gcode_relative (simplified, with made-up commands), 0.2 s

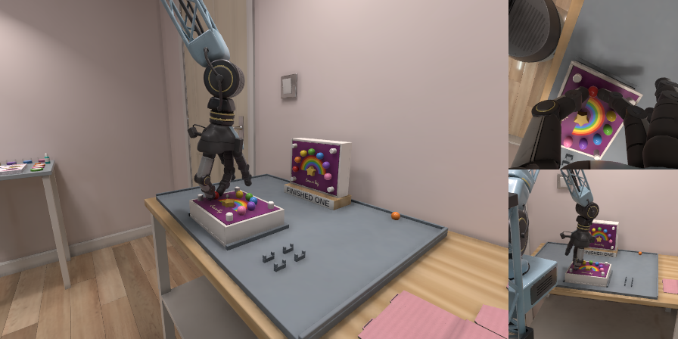R 672 56 89, -8 15 -99, 82 57 2, 13, tips 0 -20 176, 30 111 168, 0 17 178, -30 111 168. Camera 521 -548 280, 39 90 -22, 92 -40 -1

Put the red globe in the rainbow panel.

G91 G1 X0.1 Y0.5 Z-1.2 A0.0 B0.0 C0.0 S14.7
M100 (thumb) 0.0 -4.7 1.1
M100 (middle) 0.0 6.3 1.6
